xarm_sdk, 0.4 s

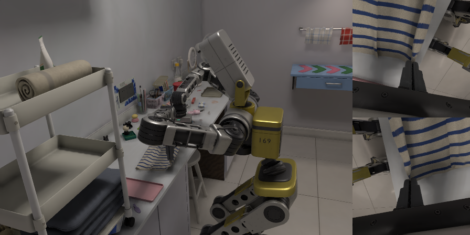R 347 -60 829, 0 0 -100, 99 12 0, 2. L 327 132 828, 0 0 -100, -99 -12 0, 2. Base. Camera -159 1219 1492, 35 -86 -37, -93 -36 -6
right.set_servo_cartesian([347.5, -59.6, 829.0, -179.9, 0.0, 97.2])
right.set_gripper_position(16)
left.set_servo_cartesian([326.9, 132.4, 828.0, 179.8, -0.3, -83.0])
left.set_gripper_position(14)
base.move(0.0, 0.0, 0.0)

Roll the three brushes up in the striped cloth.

right.set_servo_cartesian([349.7, -59.5, 837.0, -179.8, 0.0, 97.1])
right.set_gripper_position(0)
left.set_servo_cartesian([328.2, 132.8, 836.0, 179.8, -0.2, -83.0])
left.set_gripper_position(0)
